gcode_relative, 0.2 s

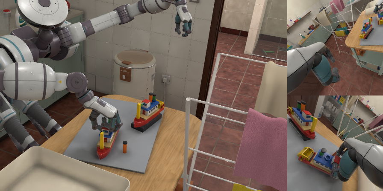R 726 -294 93, 4 -1 -100, 97 24 4, 11, tips 24 35 133, 26 78 135, 9 55 79. L 744 499 306, 0 0 -100, -82 57 0, 13, tips 24 -35 133, 26 -81 135, 9 -54 93. Camera 1316 -1270 891, -36 80 -48, 90 44 7

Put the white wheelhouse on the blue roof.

T1 G91 G1 X-0.5 Y0.8 Z0.9 A0.0 B0.0 C0.0 S11.8
T1 M100 (thumb) 0.0 -4.0 1.0
T1 M100 (index) -0.4 5.2 1.9
T1 M100 (middle) 0.0 -1.8 -0.1
T2 G91 G1 X0.0 Y0.0 Z0.0 A0.0 B0.0 C0.0 S12.7
